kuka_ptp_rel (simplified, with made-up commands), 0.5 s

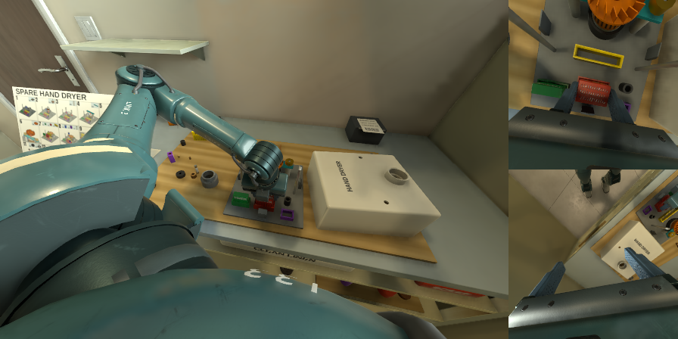R joints 153 27 -120 86 -37 100 -132, 391 -142 434, 0 0 -100, 0 100 0, 110. L joints 104 60 -120 138 -118 80 112, 359 249 71, 30 17 -94, 50 -87 0, 53. Torso joints 498. Base. Head 42 43. Camera 91 55 484, 54 49 -68, 67 -74 0

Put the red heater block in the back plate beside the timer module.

R: PTP_REL {A1 0.09, A2 0.12, A3 0.00, A4 0.13, A5 0.00, A6 0.00, A7 0.03}
L: PTP_REL {A1 -0.08, A2 0.06, A3 -0.03, A4 0.27, A5 -0.45, A6 -0.03, A7 0.31}
L: GRIP(63.3)
